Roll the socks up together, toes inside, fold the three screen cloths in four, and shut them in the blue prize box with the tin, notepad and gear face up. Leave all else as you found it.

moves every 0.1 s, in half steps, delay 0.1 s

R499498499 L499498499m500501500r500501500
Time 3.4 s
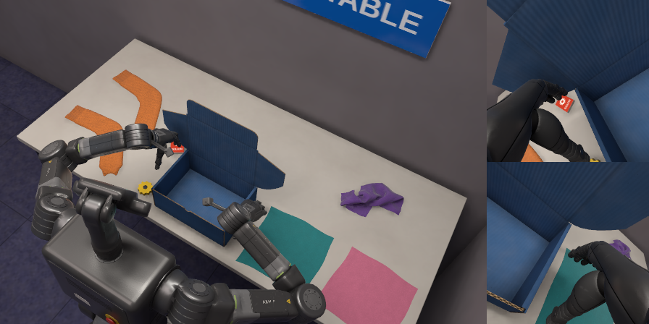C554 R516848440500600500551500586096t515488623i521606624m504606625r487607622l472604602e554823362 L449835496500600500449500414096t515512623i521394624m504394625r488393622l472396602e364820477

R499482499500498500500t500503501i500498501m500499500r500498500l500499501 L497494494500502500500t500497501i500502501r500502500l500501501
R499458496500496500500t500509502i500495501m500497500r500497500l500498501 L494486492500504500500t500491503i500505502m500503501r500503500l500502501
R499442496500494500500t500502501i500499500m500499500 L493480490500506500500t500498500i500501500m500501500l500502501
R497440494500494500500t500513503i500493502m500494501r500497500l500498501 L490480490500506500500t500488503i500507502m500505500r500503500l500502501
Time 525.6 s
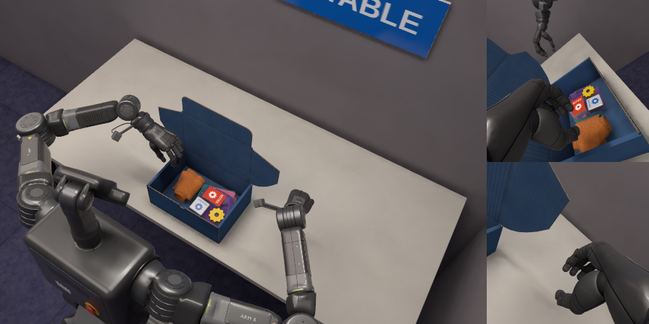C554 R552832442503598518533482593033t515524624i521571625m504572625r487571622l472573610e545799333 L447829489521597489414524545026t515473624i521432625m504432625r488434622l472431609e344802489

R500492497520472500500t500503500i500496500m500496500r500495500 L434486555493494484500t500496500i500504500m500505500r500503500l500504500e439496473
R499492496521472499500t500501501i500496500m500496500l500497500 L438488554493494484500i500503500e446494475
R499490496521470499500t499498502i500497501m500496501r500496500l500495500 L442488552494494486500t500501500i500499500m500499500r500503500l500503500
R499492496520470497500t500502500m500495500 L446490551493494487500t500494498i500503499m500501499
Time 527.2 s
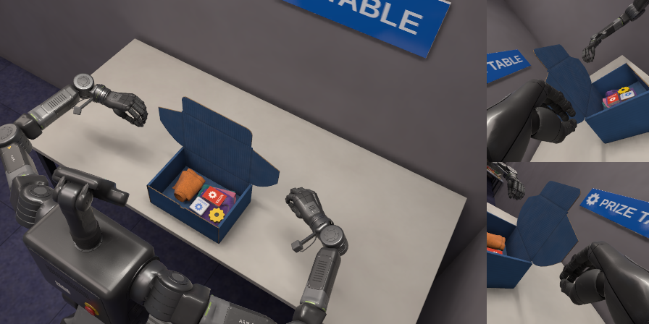C554 R551826446470578555464437569000t515543622i521554624m504555624r487557622l472559610e544809336 L423824523559578479426562526000t516459623i521444625m504445625r488443622l472441609e332806482

R506488537507472504500i500502501e507522583 L511500537497500492500e542526514
R504492541508474506500 L514502537497500492500m500499501e544520516
R504494541508474506500 L514498537497500492500e550522516
R504494541507472504500 L516498535497500492500e552520516
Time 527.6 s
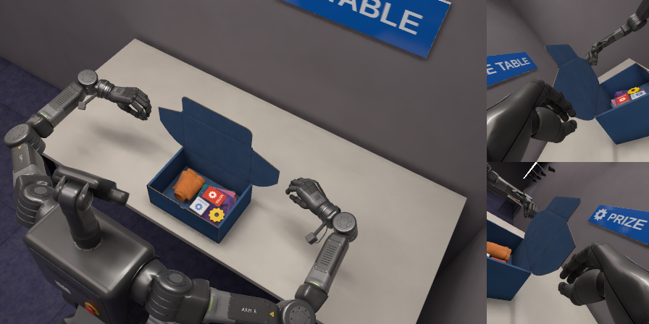C554 R552825455456573552454432557004t515537624i521556625m504556625r487557622l472559610e545814354 L426824531564574477431568525003t515462624i521444625m504444625r488443622l472441609e341811486

R503494540507474504500 L516500533497500492500
R503496540506482503500 L523498531
R504498541501490501500 L530498527500502497500
R501498538500494500500 L534496517500504500500
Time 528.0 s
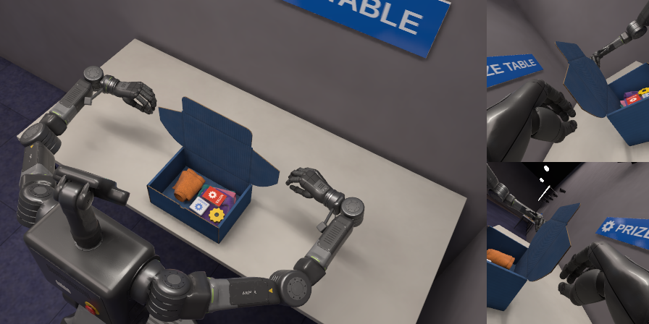C554 R552824463447570548448429548004t515537624i521556625m504556625r487557622l472559610e543812374 L431824538567571476434571524003t515462624i521444625m504444625r488443622l472441609e352812489

R494498534 L535496507500506500500
R480498528 L535496493
R469496523 L537498480
R456496521 L540498469
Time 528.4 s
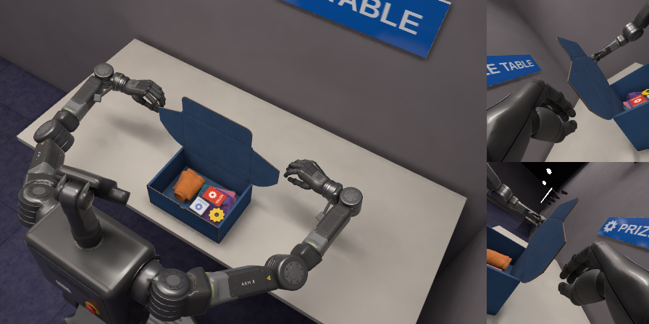C554 R549824470447570547448429547004t515537624i521556625m504556625r487557622l472559610e541811380 L438824538566571474434571526003t515462624i521444625m504444625r488443622l472441609e359812491

R451496521 L542498466
R466498514500500500500 L528498477
R486498506
L500498497
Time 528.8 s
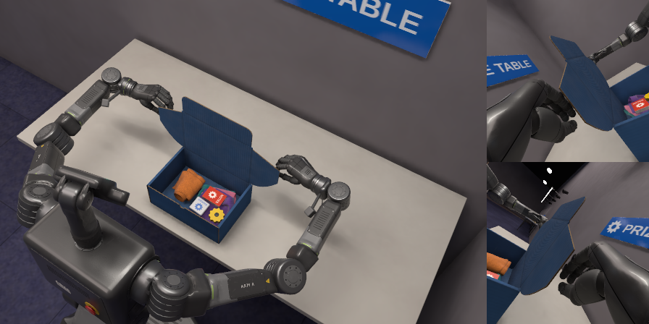C554 R542824473447571547447429547004t515537624i521556625m504556625r487557622l472559610e541814379 L444824533566571474434571526003t515462624i521444625m504444625r488443622l472441609e359814490

hold
hold
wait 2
R501498496 L500498497
hold
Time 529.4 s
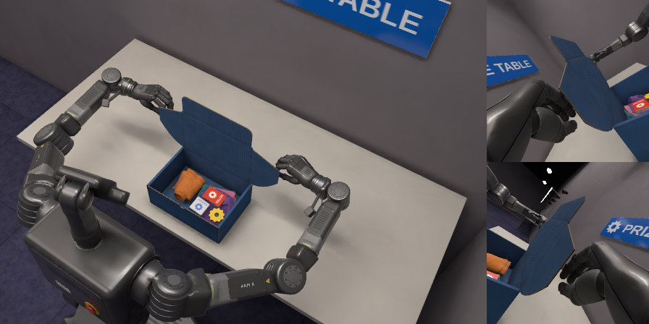C554 R542824473447570547447429547004t515537624i521556625m504556625r487557622l472559610e541814379 L444824533566571474434571526003t515462624i521444625m504444625r488443622l472441609e358814490

hold
L500496497
hold
R499498499
R494498492 L494498492
R487496479e508502472 L487496479
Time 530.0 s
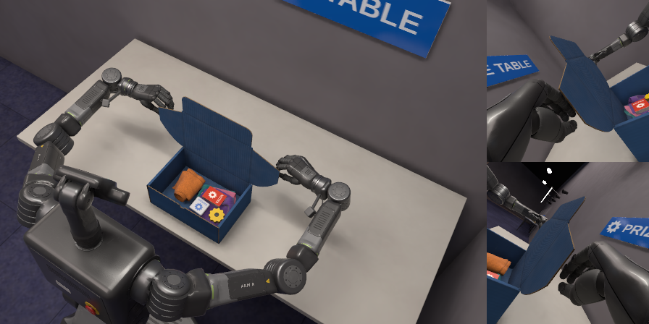C554 R543824473447570547447429547004t515537624i521556625m504556625r487557622l472559610e541814378 L444824533566571474434571526003t515462624i521444625m504444625r488443622l472441609e358814490

R483496469 L480496469
R482494467 L479494467e458500489
R483496472 L483494472
R483494477 L487494476i500500501
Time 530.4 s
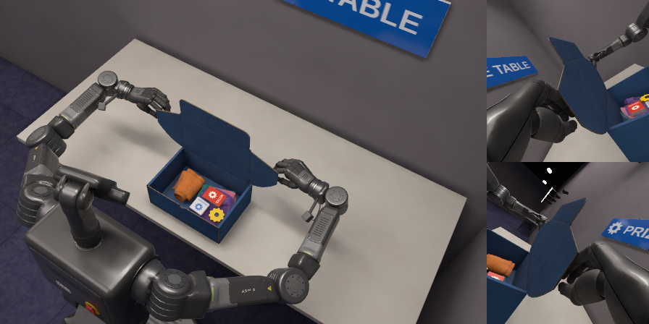C554 R539823467447571547447429547004t515537624i521556625m504556625r487557622l472559610e543816369 L441823528566571474434571526003t515462624i521444625m504444625r488443622l472441609e349815488

R484494482 L490496479
R486494483 L491494480
R486494483 L491494477i501500500
R484494482 L493494476
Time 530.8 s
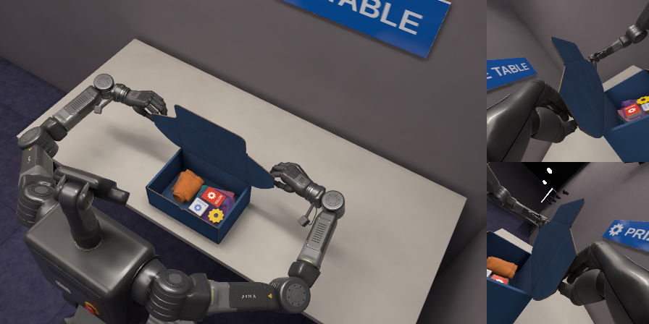C554 R537823464447571547447429547004t515537624i521556625m504556625r487557622l472559610e543816364 L439823524566571474434571526003t515462624i521444626m504444625r488443622l472441609e345815486

R482496482 L493494476
R480494483 L496494476
R480494486 L496494476
R482494487i500501500 L497496477i500499499
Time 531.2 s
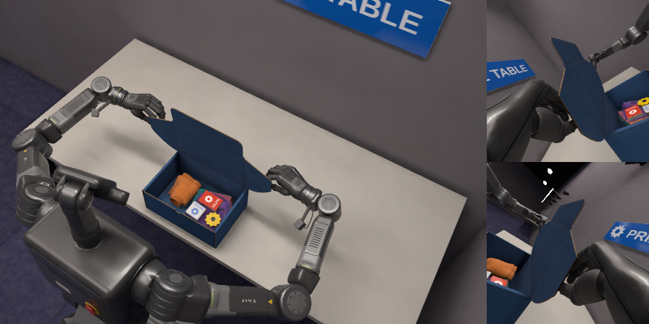C554 R533822461447571547447429547004t515537624i521556625m504556625r487557622l472559610e543817360 L438822519566571474434571526003t515462624i522444626m504444625r488443622l472441609e341816484

R480496489 L499494476
R480496489 L500494477i499499500
R483496492 L499496482
hold
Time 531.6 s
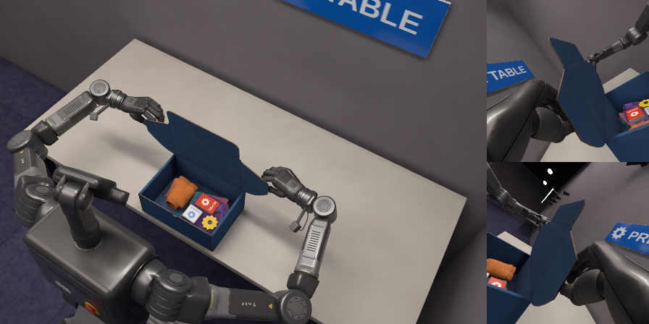C554 R529822459447571547447429547004t515537624i521557625m504556625r487557622l472559610e544817356 L438822515566571474434571526004t515462624i521443625m504444625r488443622l472441609e338816483

Li500501500
Ri500499500 Lt501501500
hold
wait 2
R510496504t500499500i500501500m500501500r500501500l500501500 L500496511t500501500i500499500m500499500r500499500l500499500
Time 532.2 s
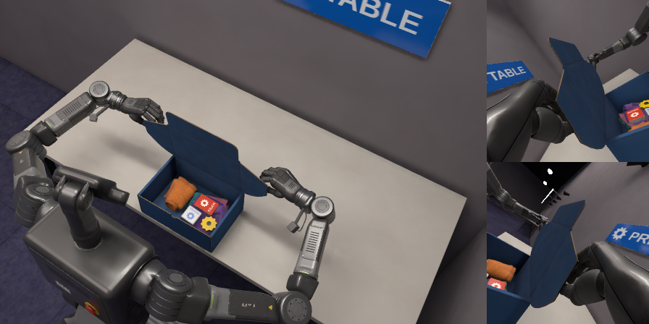C554 R529822459447570547448429547004t515537624i521556625m504556625r487557622l472559610e544818356 L438822514566571474434571526004t515463624i521444625m504444625r488443622l472441609e338816483

R523496511t500498500i500503500m500502500r500502500 L500496525t500502500i500498500m500498500r500498500l500498500
R530496516m500502500l500501500e503488528 L503496534
R530496516t500498500m500503500r500502500l500502500 L501496533t500502500i500498500m500498500r500498500l500498500
R528494514i500501500m500502500 L501494530
